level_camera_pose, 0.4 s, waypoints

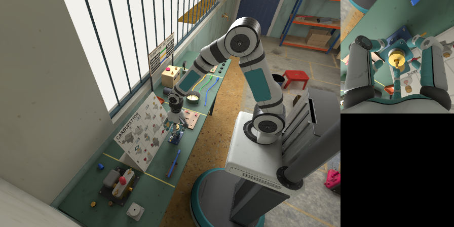R 24 830 665, 1 100 0, -91 1 42, 79, tips 0 -48 147, 46 -15 147, 28 39 146, -28 38 146, -45 -14 147. Base. Camera 935, -1 73 68, 100 1 0
R506707416501600500409501542079t500500500i500500500m500500500r500500500l500500500 B500500500

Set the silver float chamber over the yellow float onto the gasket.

R506697416500600500409501542069t500505500i495502500m497496500r503496500l505502500
